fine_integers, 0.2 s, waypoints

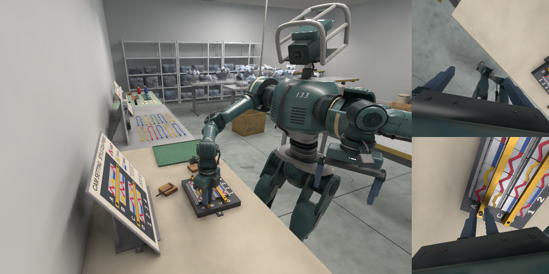R 521 16 59, 0 0 -100, -90 -44 0, 18. L 297 349 232, 0 0 -100, 39 -92 0, 110. Base. Camera 839 555 574, -46 -80 -38, -86 50 0
52089,1558,5885,26591,-16670,-52,1843,29741,34925,23204,30760,6314,63,11000,0,0,0

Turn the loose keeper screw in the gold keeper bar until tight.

51991,1576,6885,26594,-16694,-67,2199,29724,34921,23233,30761,6313,71,11000,19,-22,-2
